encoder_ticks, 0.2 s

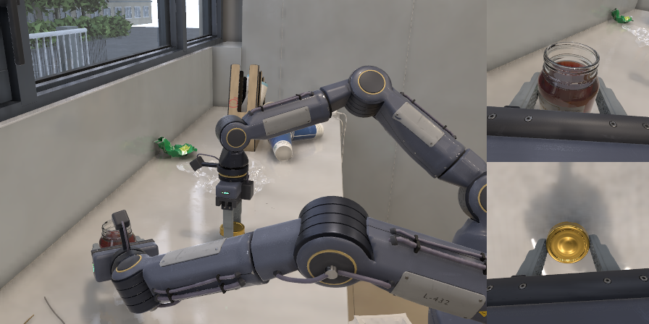R joints 6 51 23 64 -39 75 -153, 603 -185 837, 0 0 -100, -7 -100 0, 57. L joints -2 74 -4 40 78 47 69, 795 5 870, 55 -81 -21, -83 -56 0, 69. Torso joints 400. Camera 407 773 1331, 17 -93 -32, -98 -18 1
2118,2626,2314,2779,1602,2903,303,57,2028,2890,2000,2507,2935,2581,2833,69,400

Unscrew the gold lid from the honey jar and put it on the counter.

2125,2638,2309,2792,1595,2877,308,48,2029,2910,1994,2503,2979,2538,2806,59,399
